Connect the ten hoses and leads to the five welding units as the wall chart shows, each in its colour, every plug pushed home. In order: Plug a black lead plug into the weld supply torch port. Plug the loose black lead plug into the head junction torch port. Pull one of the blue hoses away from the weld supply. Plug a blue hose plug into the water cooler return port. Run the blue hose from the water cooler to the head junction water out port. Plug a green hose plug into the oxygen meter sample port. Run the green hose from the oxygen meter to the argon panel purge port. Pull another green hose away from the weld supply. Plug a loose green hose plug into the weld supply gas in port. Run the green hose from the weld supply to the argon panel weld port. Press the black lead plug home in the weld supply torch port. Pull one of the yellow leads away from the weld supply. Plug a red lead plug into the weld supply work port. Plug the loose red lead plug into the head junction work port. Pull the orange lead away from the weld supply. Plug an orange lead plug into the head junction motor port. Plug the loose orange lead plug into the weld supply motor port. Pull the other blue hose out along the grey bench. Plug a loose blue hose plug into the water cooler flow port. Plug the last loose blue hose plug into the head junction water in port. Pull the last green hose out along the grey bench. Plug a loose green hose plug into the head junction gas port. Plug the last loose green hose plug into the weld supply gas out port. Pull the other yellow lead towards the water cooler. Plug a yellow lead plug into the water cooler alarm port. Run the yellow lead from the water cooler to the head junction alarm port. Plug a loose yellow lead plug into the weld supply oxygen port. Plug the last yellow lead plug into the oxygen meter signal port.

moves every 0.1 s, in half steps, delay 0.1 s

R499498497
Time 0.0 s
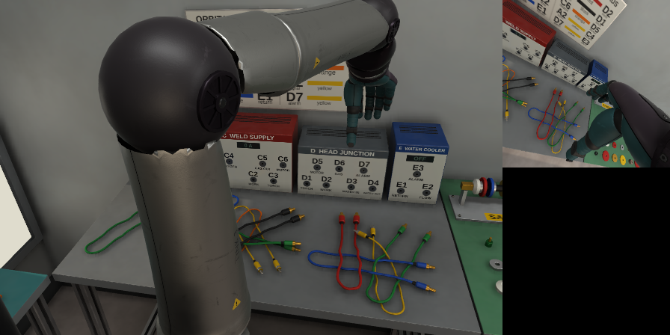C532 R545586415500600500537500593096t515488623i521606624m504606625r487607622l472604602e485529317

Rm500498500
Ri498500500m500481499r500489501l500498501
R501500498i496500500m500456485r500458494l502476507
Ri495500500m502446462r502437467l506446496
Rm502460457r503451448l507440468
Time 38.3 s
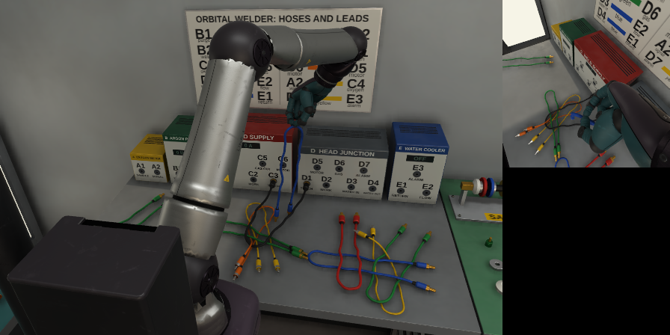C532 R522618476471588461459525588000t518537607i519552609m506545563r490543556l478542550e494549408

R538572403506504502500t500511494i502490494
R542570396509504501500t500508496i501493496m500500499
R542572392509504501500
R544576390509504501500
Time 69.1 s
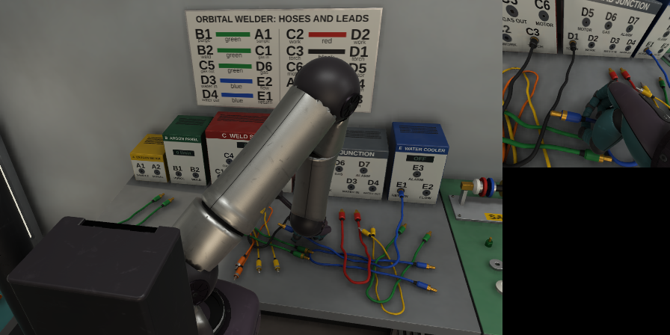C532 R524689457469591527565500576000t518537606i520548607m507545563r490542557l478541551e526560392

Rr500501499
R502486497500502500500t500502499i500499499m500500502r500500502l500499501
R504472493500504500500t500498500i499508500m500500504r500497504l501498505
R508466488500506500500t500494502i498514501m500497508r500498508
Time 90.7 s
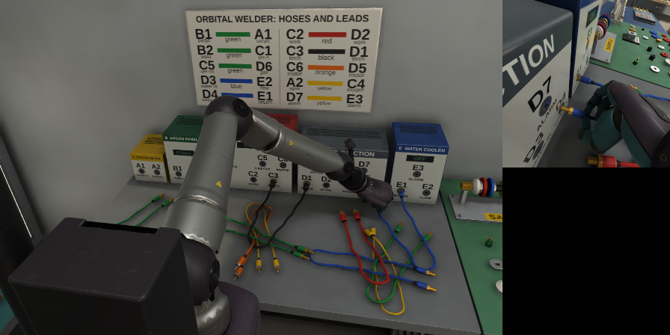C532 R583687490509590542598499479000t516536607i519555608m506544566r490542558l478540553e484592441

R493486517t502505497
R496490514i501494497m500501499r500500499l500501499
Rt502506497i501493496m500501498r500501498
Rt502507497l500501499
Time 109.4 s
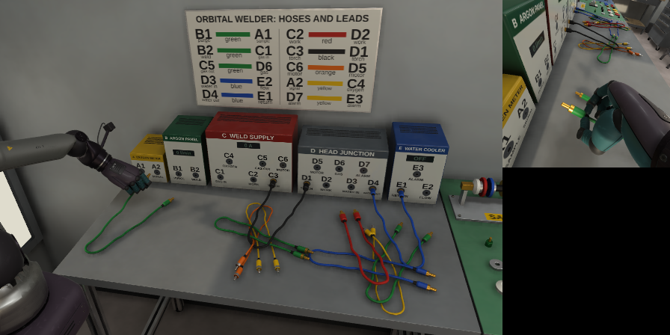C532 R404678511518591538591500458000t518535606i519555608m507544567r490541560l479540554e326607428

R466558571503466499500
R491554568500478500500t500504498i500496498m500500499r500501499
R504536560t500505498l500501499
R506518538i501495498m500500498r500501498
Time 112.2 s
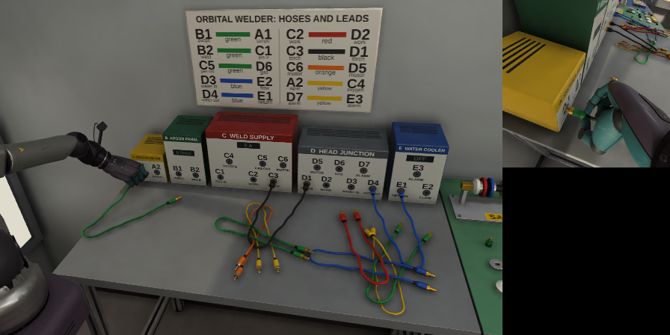C532 R397685531509590542598500479000t516535606i519555609m507545565r490542558l478541552e332613434

Rt502508496i502492495m500500498
Rr500500499l500500499
Rt501510495i501490494
R500494507t502516491i502485490m500500501l501500500e502510501
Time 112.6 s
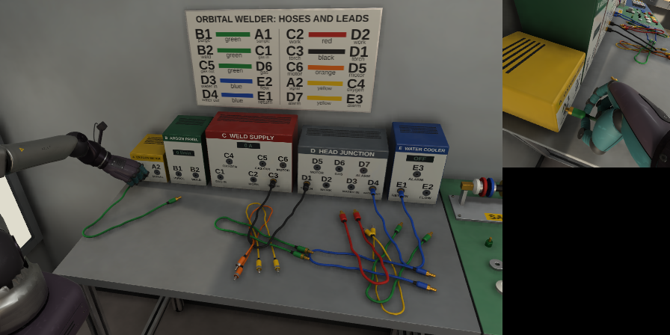C532 R397685531509590542598500479000t517535606i520556609m507545563r490543556l478541551e332613434

R498494513t503519489i503482487
R498492518m500501500
R498492521i504481487
R498492525
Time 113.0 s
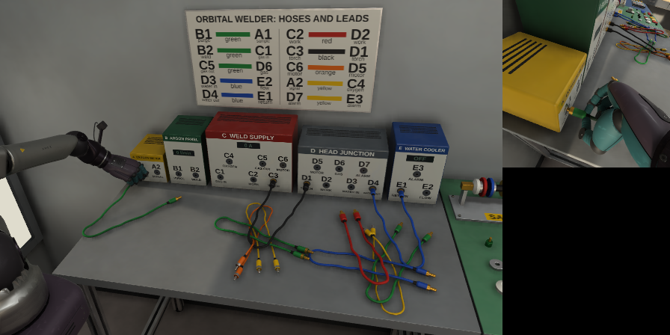C532 R397685531509590542598500478000t516536606i518556609m507545563r490543556l478541551e333614435

R499492528t504519488
R499492528
R498490525
R498490525
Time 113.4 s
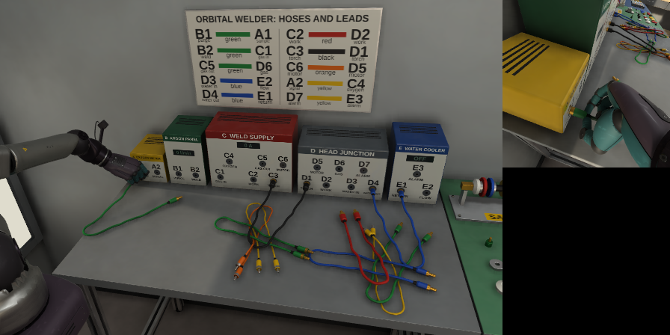C532 R397685533509590542597500478000t515537606i518556609m507545563r490543556l479541551e334615436

R497492522503496499500
R501494510
R502498497
R501498491
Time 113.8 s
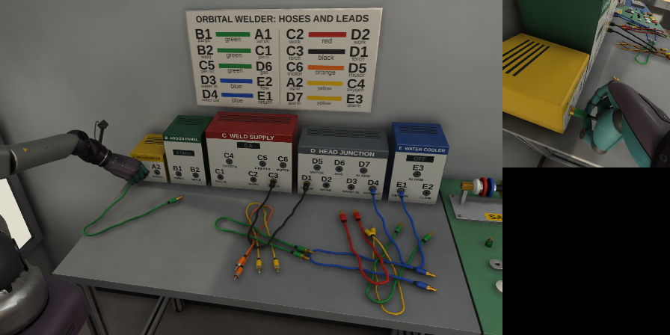C532 R397685533509590542598500478000t514537606i518556609m507545563r490543556l479541551e334615436

R501498491
R500498493
hold
hold
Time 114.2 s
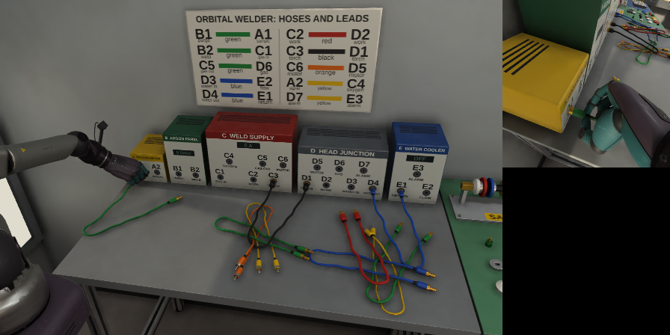C532 R397685532509590543598500479000t516536607i519556609m507545563r490543556l479541551e333614435

hold
R501496498t503517489i504483488m500499500
R502496501t502509495i502492493m500499504r500500503l501499503
Rt501499499i500503498m499500507r500498508l501498507
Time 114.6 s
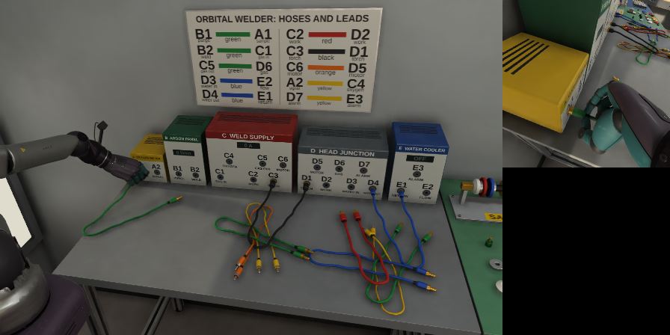C532 R397685532509590543598500479000t517536607i518555609m507545563r490543556l479541551e333614435

Rt501495501i499507499m499499509r500499506
Rt501494501i499507499m500499507
Rt500495500i499505500m500499504r500500502l500500502
Rt500499499i500501500
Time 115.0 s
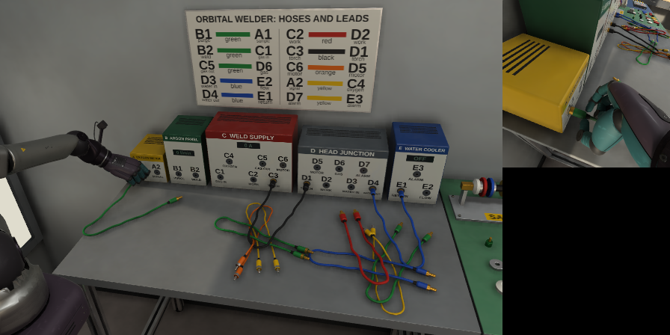C532 R397685533509590543598500479006t518532607i518563608m506543573r490541563l479539558e333614435

hold
R502496497r500499502
R502476489500502500500i500499500r500499501
R505456477500506500500
R513446439500526500500
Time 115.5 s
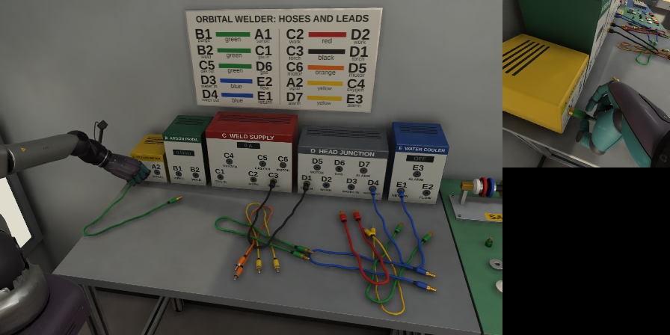C532 R397684532509590543598500479007t518531606i518563608m506543574r490540566l479539559e333613435

R526450402499550502500
R555462383497574501500
R584478383496590502500
R607502395496592502500
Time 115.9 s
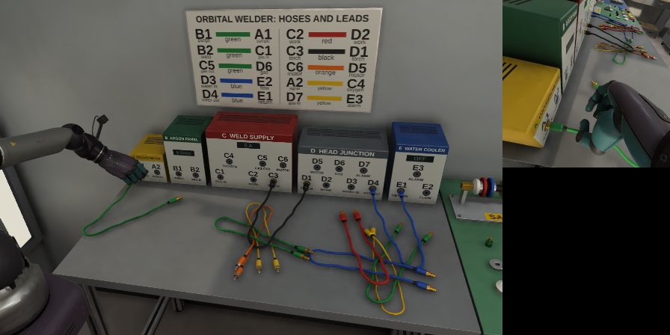C532 R401676520517590540591501459006t518531606i518562608m506543574r490540566l479539559e329609431

R610522412496586502500e568530554
R591538438497564501500
R561544461497540501500
R533536479499520502500
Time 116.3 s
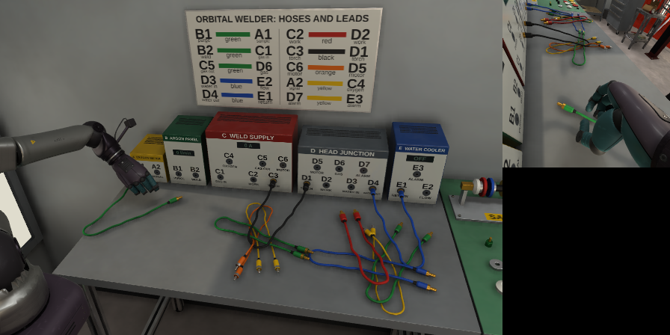C532 R418678506532591526563501422006t518531606i518562608m506543574r490540566l479539559e338612438

hold
R509508494500504500500
hold
hold
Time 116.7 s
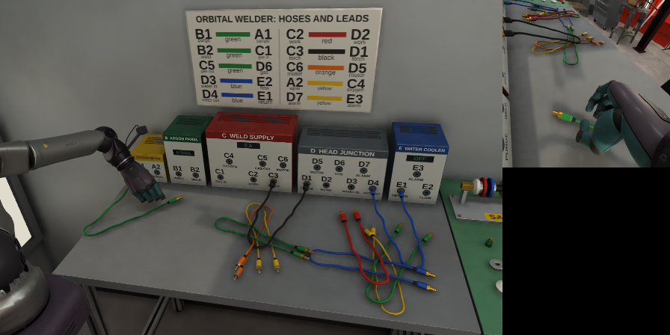C532 R422683503534591523556500417006t518531606i518562608m506543574r490540566l479539559e341615441

R501498498
R503500499
R509510504500496500500
R519524508500494500500
R524540511501492503500
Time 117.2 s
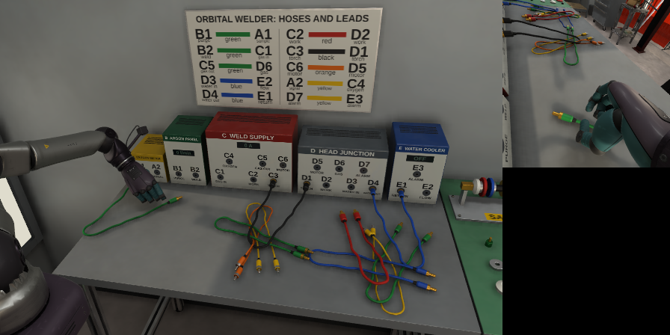C532 R422684503534591523556500417006t518531606i518562608m506543574r490540566l479539559e341615441

R526548512501492503500
R519548508
R511542502
R506528499
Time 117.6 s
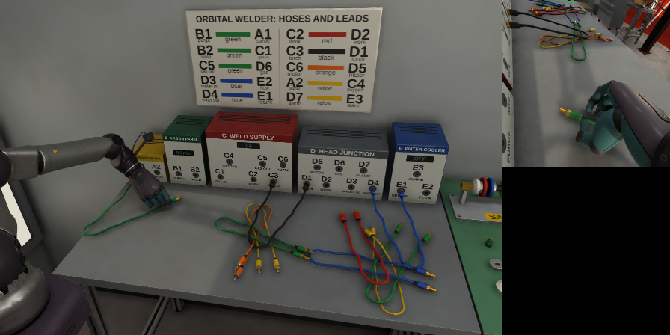C532 R426691505532591524559500419006t518531606i518562608m506543574r490540566l479539559e345619443

R503516499
hold
Rt500505500i500495500
hold
